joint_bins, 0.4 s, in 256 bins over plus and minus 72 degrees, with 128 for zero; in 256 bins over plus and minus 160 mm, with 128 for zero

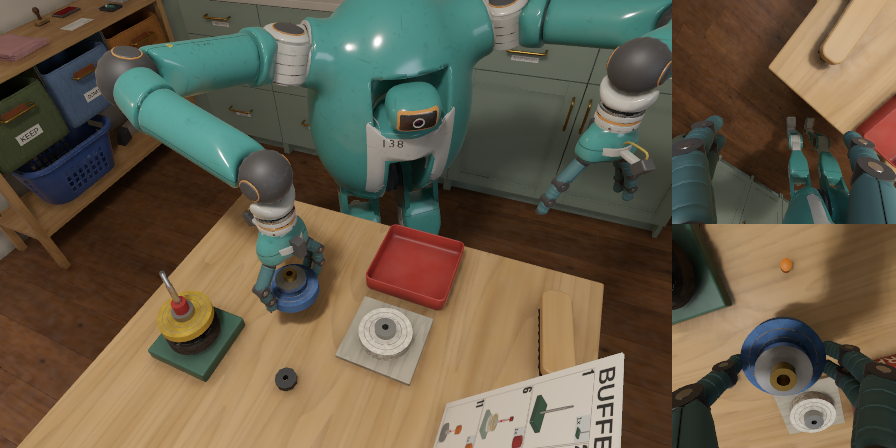R joints 99 82 -92 107 -77 77 95, 437 -314 86, 0 1 -100, -62 79 1, 83, tips 0 -52 145, 12 48 146, -12 48 147. L joints 89 64 -61 104 -82 99 -29, 445 198 150, 1 0 -100, 0 -100 0, 126, tips 0 75 145, 12 -74 147, -12 -74 147. Torso joints 483. Base. Camera 919 -295 690, -70 10 -71, 21 97 -8

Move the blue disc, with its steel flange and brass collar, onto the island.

118 123 125 127 120 118 125 137 128 128 128 128 128 128 128 128 128 128 128 128 128 128 128 128 255 128 128 128 128 128 128 128 128 128 129 128 128 128
